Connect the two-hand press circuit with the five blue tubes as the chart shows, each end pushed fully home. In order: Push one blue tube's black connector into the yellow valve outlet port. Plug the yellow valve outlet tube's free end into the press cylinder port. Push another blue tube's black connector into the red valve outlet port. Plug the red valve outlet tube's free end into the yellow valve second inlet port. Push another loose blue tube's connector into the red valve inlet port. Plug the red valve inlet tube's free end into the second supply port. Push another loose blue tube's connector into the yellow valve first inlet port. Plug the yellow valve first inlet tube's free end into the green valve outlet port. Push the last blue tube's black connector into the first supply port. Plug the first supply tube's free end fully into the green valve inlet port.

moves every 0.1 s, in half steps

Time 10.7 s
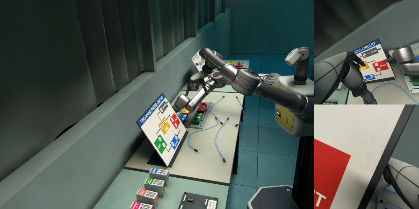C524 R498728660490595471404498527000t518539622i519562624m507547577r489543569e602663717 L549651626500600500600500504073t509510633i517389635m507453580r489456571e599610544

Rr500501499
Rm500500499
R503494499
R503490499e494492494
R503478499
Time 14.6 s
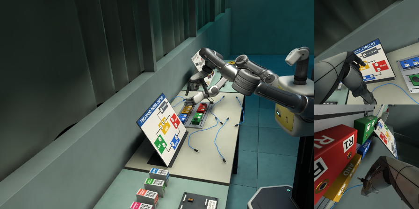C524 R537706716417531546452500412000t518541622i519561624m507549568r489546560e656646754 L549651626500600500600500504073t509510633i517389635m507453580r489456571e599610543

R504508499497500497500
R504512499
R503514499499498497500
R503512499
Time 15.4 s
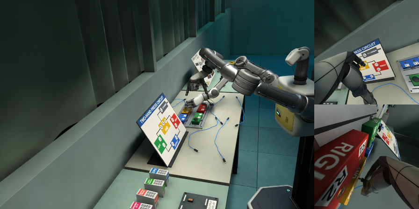C524 R538712717417534544453499412000t518541622i519561624m507549568r489546560e655649754 L549651626500600500600500504073t509510633i517389635m507453580r489456571e599610543

R503508497
Rt502513494i502489494
Rt503515493i503487493
Rt503517492i503485492
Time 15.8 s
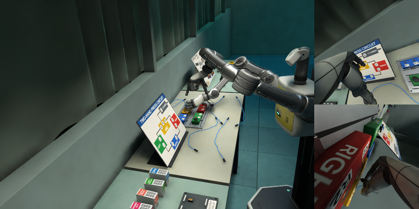C524 R538713716417534544453499412000t518541622i519561624m507549568r489546560e655650754 L549651626500600500600500504073t509510633i517389635m507453580r489456571e599610543

Rt503519491i503483490
R503500499t504521490i503481489
Rt503522489i503480488
R503502499t504522489e491496497
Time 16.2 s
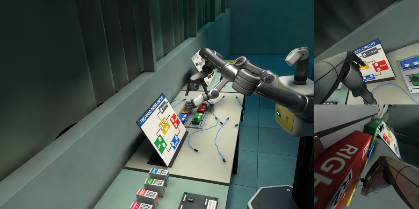C524 R538713717417534544453499412000t518541622i519560624m507549568r489546560e655650754 L549651626500600500600500504073t509510633i517389635m507453580r489456571e599610543

R503506499t504522489e489502496
R503510499
R503516499
R503520499
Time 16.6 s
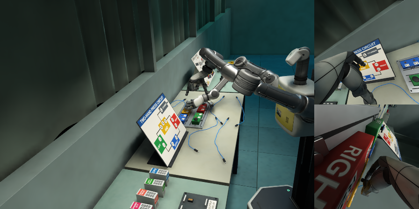C524 R538714716417533544453499412000t518541622i520560624m507549568r489546560e654650754 L549651626500600500600500504073t509510633i517389635m507453580r489456571e599610543

R503518499
R503518499
Rt502521489i504480487
R503516499t502522489
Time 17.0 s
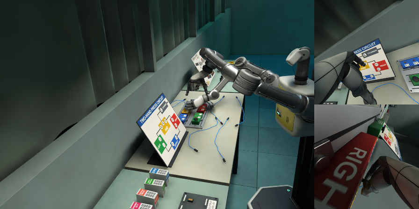C524 R538715716417533544453499412000t518541622i519560623m507549568r489546560e654651753 L549651626500600500600500504073t509510633i517389635m507453580r489456571e599610544

Rt502522490
Rt502520491i504482489
R503512499t501509497i502491496
R503508499t500500499i500500501
R503502499t500499500i500501500
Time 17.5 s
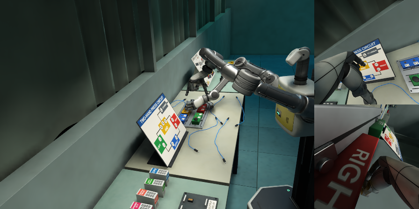C524 R538716716417534544453499412000t518540622i519561624m507549568r489546560e654651753 L549651626500600500600500504073t509510633i517389635m507453580r489456571e599611544

R503492499
R503486499t500499500i500501499
R503486499t500498500i500502500
R506488496t499494500i499506500m500499502r500499502
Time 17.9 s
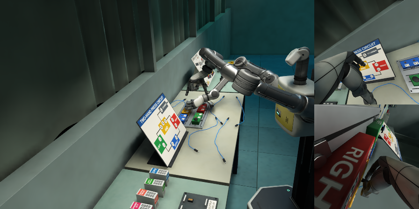C524 R538714716417534544453500412002t518538622i519563623m507549568r489546560e654650754 L549651626500600500600500504073t509510633i517389635m507453580r489456571e599610543

R508488494i499507500m500499506r500498505
R516486491i499504500m500500506r500499506
R523482487t500499500m500500507r500499506
R532472481t500497500i500502500m500499506r500499505
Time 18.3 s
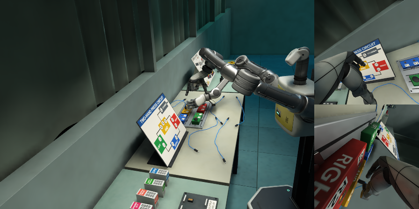C524 R542711715417534544453500412009t517533622i518569623m507548576r489544568e656647754 L549651626500600500600500504073t509510633i517389635m507453580r489456571e599610543

R539462477r500499504
R545444473497500495500
R546428475493500489500m500500502
R538422481491500484500
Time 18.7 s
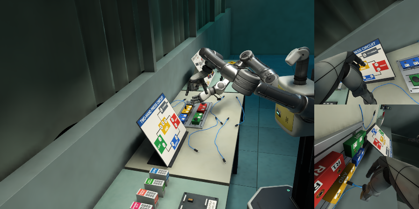C524 R551698710419540543453499412012t516531622i518571623m507547580r489544571e665639754 L549651626500600500600500504073t509510633i517389635m507453580r489456571e599610543

R528424486490500480500
R520426490489500477500
R517428493486500478500
R515432494487500481500
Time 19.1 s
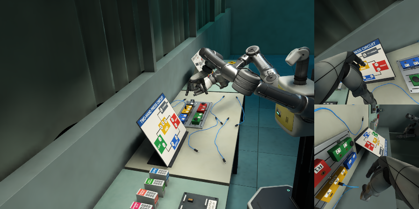C524 R555683708427557538453499412012t516531622i518571623m507547580r489544571e675630753 L549651626500600500600500504073t509510633i517389635m507453580r489456571e599610543

R514436496489502482500
R516440495490502480500
R516444495490502480500
R517442493488500479500
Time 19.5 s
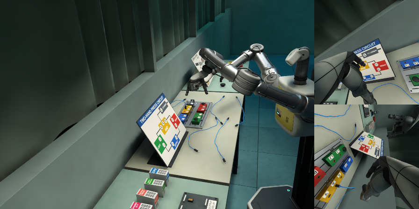C524 R559671707437570534452499412012t516531622i518571623m507547580r489544571e679626752 L549651626500600500600500504073t509510633i517389635m507453580r489456571e599610543

R513456494491500482500
R508480494
hold
hold
hold
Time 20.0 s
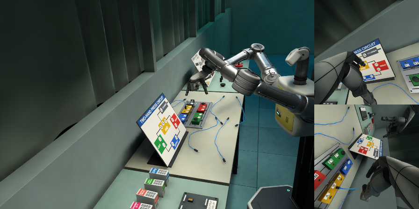C524 R560667706441574531453499412012t516531622i518571623m507547580r489544571e679626751 L549651626500600500600500504073t509510633i517389635m507453580r489456571e599610543

B501497496
B502489486
B504478472
B506467459
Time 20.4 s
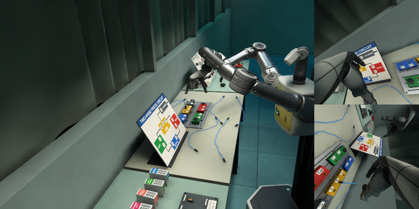C524 R562667712442574534450500414012t516531622i518571623m507547580r489544571e685626757 L549651633500600501600500501073t509510633i517389635m507453580r489456571e595610553

B507458448
B507451439
B508446433
B508443428
